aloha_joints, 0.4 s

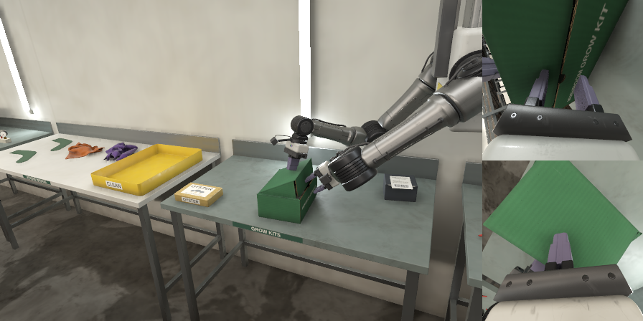R joints 35 1 -31 81 24 -93 -8, 584 -20 181, 21 23 -95, 68 -73 -3, 0. L joints 55 15 -103 95 -1 -75 9, 500 -16 113, 78 -8 -62, -62 6 -79, 46. Torso joints 490. Base. Camera 300 1194 710, 36 -86 -36, -93 -35 -9
[0.954, 0.268, -1.797, 1.664, -0.025, -1.317, 0.162, 0.49, 0.619, 0.016, -0.549, 1.412, 0.422, -1.626, -0.144, 0.00, 0.490, 0.000, 0.000, 0.000]

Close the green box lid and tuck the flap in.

[0.960, 0.273, -1.793, 1.675, -0.023, -1.324, 0.157, 0.50, 0.617, 0.013, -0.551, 1.399, 0.424, -1.620, -0.147, 0.00, 0.490, 0.000, 0.000, 0.000]
